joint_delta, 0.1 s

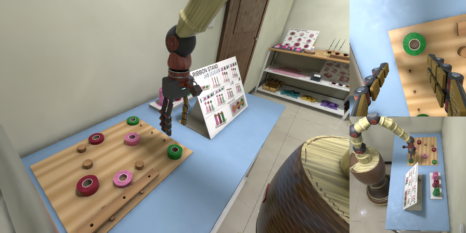R joints -1 11 39 96 0 34 16, 543 5 906, 0 0 -100, 27 96 0, 70. Torso joints 243. Base. Camera 288 416 1262, 44 -70 -55, -83 -56 5

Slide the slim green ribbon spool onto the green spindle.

R479503521515508463514500 B500500500
